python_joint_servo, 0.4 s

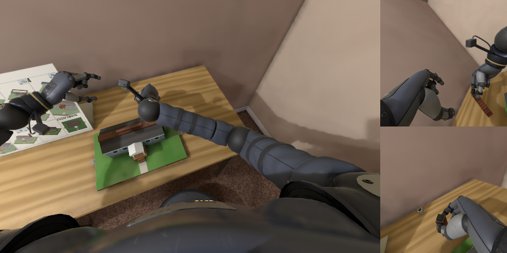R joints 43 -1 -66 90 -11 -74 123, 577 159 939, 42 64 -64, 84 -54 0, 7, tips 16 32 124, 16 64 125, 7 45 63, -10 43 56, -22 42 51. L joints 10 75 -22 107 165 -23 -94, 539 282 1039, 53 -53 -67, -47 47 -75, 43, tips 15 -7 124, 15 -86 125, 6 -43 74, -10 -40 66, -21 -39 59. Torso joints 717. Base. Camera 117 -8 1413, 51 -6 -86, -12 -99 0
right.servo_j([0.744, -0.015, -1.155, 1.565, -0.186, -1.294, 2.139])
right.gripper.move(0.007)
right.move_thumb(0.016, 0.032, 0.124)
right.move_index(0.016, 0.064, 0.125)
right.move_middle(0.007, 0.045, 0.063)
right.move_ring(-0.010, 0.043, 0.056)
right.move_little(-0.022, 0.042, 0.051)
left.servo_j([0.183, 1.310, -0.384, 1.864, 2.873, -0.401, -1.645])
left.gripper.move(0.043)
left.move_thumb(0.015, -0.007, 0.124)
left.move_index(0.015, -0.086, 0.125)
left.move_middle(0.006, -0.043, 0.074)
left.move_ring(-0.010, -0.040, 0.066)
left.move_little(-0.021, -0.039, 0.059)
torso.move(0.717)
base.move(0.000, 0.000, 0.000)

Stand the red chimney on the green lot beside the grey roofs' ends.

right.servo_j([0.757, -0.017, -1.147, 1.583, -0.172, -1.316, 2.127])
right.gripper.move(0.000)
right.move_thumb(0.017, 0.046, 0.120)
right.move_index(0.018, 0.051, 0.121)
right.move_little(-0.021, 0.041, 0.052)
left.servo_j([0.202, 1.332, -0.392, 1.879, 2.882, -0.392, -1.630])
left.move_middle(0.006, -0.044, 0.074)
torso.move(0.681)
